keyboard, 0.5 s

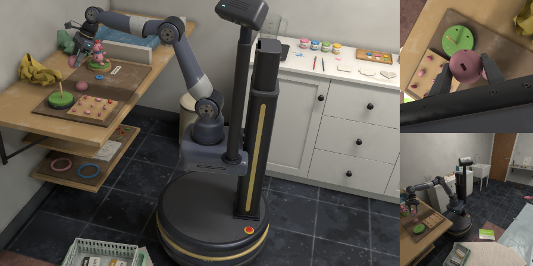R -500 911 1800, -43 87 -25, -51 0 86, 51. Base. Camera 1095, 3 57 82, 100 -5 0

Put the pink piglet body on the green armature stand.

> a36 r2 s52 q20 x6
